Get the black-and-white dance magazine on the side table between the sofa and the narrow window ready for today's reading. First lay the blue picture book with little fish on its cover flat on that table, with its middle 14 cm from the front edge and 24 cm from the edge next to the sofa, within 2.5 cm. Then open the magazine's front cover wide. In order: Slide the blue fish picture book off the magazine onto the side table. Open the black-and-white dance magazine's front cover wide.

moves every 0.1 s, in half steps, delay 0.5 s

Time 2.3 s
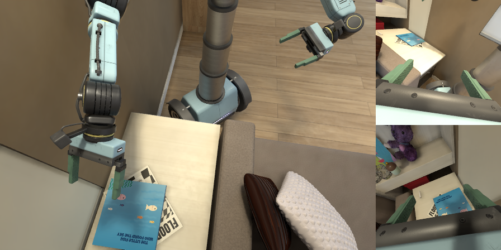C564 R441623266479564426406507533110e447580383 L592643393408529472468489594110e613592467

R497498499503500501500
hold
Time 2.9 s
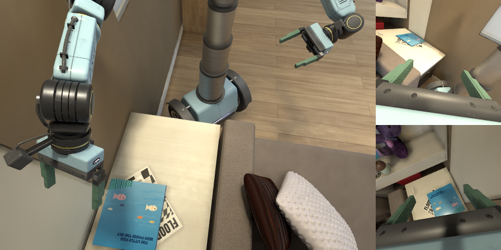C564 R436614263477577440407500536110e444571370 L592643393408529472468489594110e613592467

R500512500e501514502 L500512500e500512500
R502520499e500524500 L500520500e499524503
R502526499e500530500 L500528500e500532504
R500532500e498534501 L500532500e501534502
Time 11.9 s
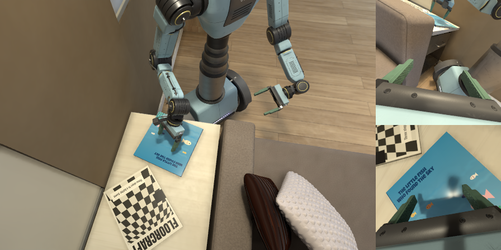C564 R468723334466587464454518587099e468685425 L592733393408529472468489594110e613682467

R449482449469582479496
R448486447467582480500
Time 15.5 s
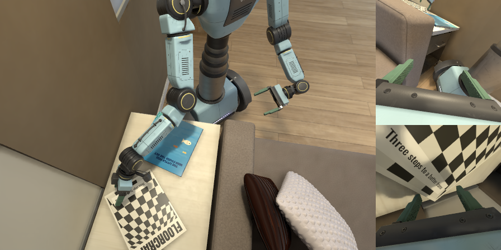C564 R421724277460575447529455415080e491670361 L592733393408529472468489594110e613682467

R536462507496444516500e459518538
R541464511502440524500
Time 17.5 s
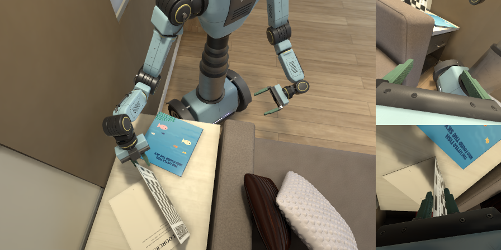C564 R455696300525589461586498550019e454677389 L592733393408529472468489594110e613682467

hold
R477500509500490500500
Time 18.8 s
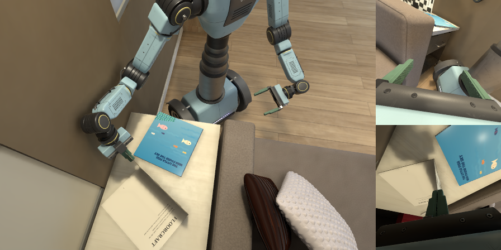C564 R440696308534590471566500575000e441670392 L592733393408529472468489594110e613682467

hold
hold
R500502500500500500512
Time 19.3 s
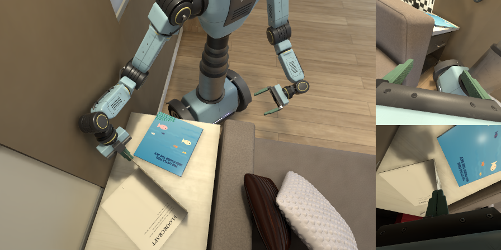C564 R439696308533590471566500575013e441670392 L592733393408529472468489594110e613682467

R514506520496510498500e523522524
R523512531496512498510
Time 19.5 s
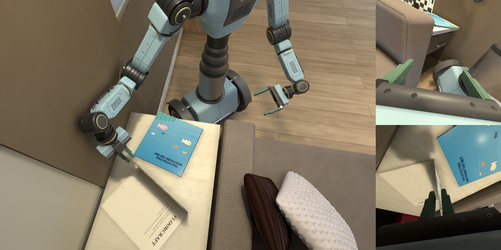C564 R439696308533590471566500575014e441670392 L592733393408529472468489594110e613682467

R530518540496516498500
R533526545498518497508
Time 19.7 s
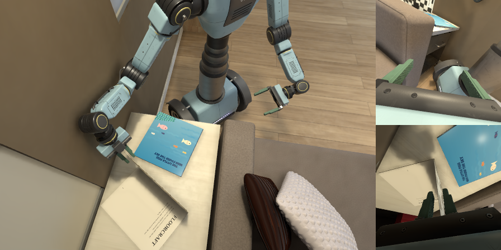C564 R439696308533590471566500575027e441670392 L592733393408529472468489594110e613682467

R537534548495518496500
R535544549495518496506
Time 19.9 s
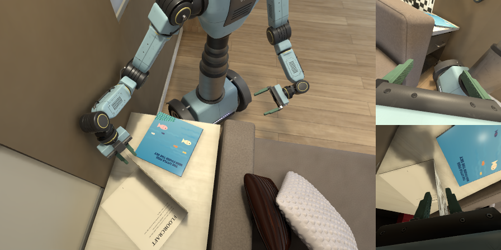C564 R440696308533589470568500574040e442671393 L592733393408529472468489594110e613682467

R534550547495518496500
R530554543496518498506
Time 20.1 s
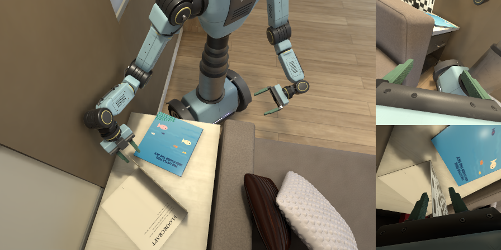C564 R442697312533589467571500571050e445674397 L592733393408529472468489594110e613682467

R524556537496516498500
R521556532496516498500e558512547
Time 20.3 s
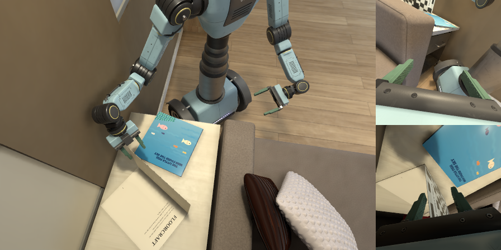C564 R447701318531588463577500564058e452680407 L592733393408529472468489594110e613682467

R518554527496514498500
R515550521496512498500
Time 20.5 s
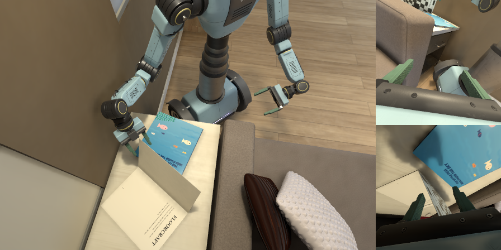C564 R450706323529586459581500559064e458682415 L592733393408529472468489594110e613682467

R510542517499510498500
R507530512499508498500
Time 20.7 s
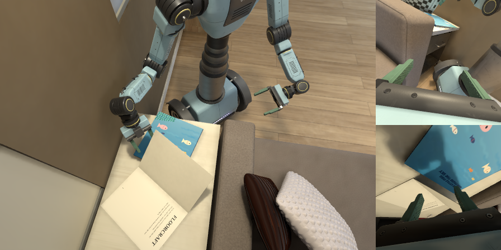C564 R453710327528586457584500555070e461683419 L592733393408529472468489594110e613682467

R505516504
R501506502
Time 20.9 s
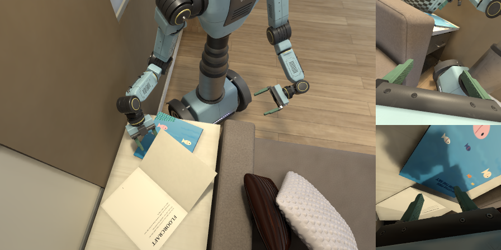C564 R455717330526585454587500549070e467685424 L592733393408529472468490594110e613682467

hold
hold
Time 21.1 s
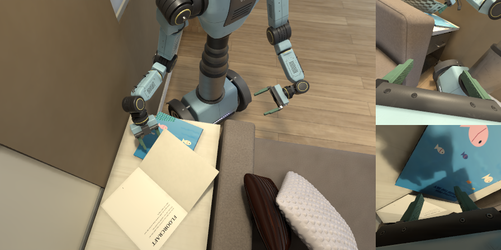C564 R456722333525584452589500545070e472685428 L592733393408529472468489594110e613682467

R491500508
R480500517500500500503
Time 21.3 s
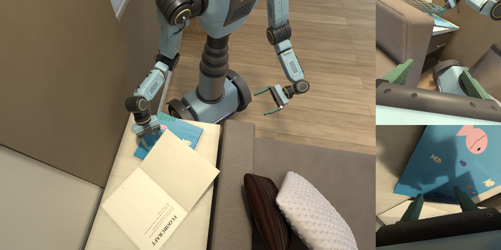C564 R457726334524584451590500543070e474685430 L592733393408529472468489594110e613682467

R474494522500500500503
R476484523500500500507
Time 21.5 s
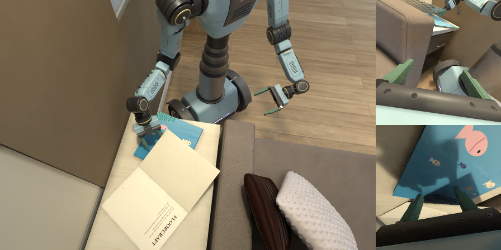C564 R457726334523584450591500542070e474685430 L592733393408529472468489594110e613682467

R482460517e490494511
R491438508500500500519e488496503
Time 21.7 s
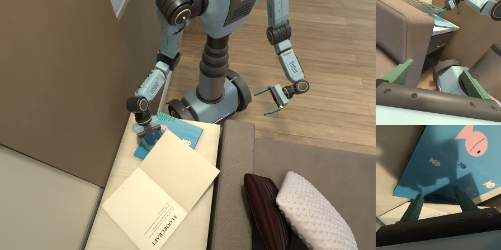C564 R457726335524584450591500542070e474685430 L592733393408529472468489594110e613682467

R506418494e484500488
R519410482500500500516
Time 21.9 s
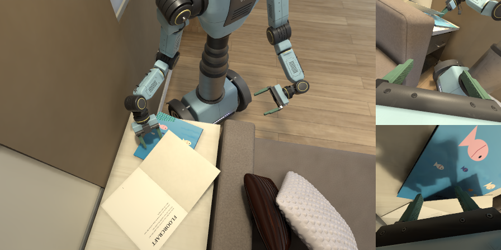C564 R455726337524584450591500542073e473685431 L592733393408529472468489594110e613682467

R531416470
R536434467
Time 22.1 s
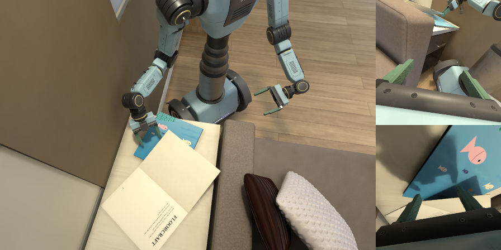C564 R452724339523584450591500542080e472684433 L592733393408529472468489594110e613682467

R531458473
R518478483
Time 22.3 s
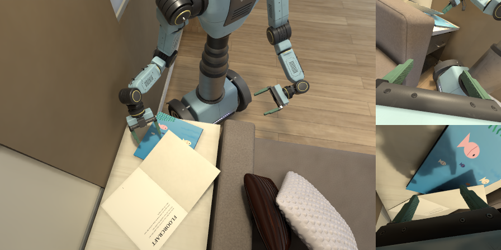C564 R452714339523584450591500542099e470683433 L592733393408529472468489594110e613682467

R509490492500500500500
hold
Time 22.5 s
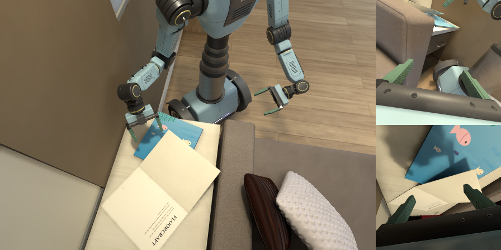C564 R455704336523584450591500542110e468684429 L592733393408529472468489594110e613682467

hold
hold
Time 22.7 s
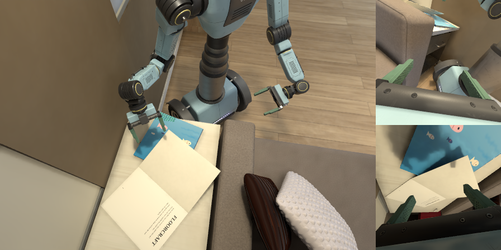C564 R458700334523583450591500542110e467684427 L592733393408529472468489594110e613682467

hold
hold
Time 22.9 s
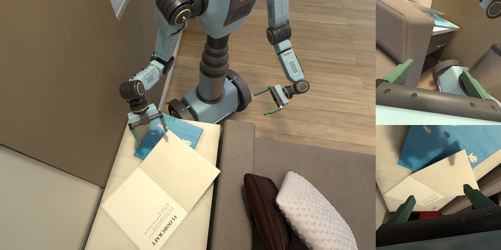C564 R460698332523584450591500542110e467685424 L592733393408529472468489594110e613682467

hold
hold
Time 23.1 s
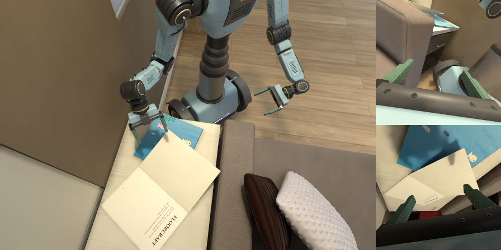C564 R460698332523584450591500542110e467685424 L592733393408529472468489594110e613682467

hold
hold
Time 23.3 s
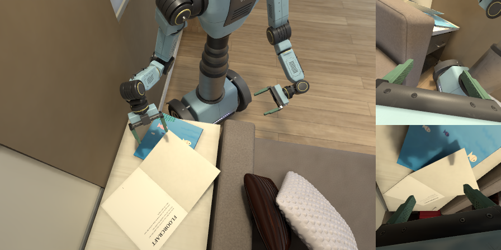C564 R460698332523584450591500542110e467685424 L592733393408529472468489594110e613682467

hold
hold
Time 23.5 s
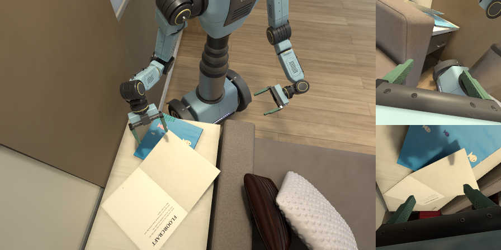C564 R460698332523584450591500542110e467685424 L592733393408529472468489594110e613682467

hold
hold
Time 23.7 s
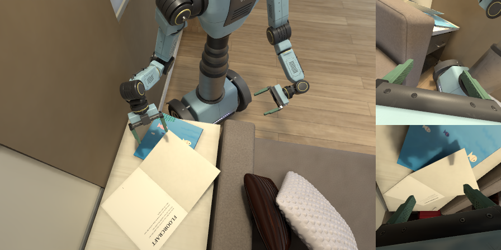C564 R460698332523584450591500542110e467685424 L592733393408529472468489594110e613682467

done
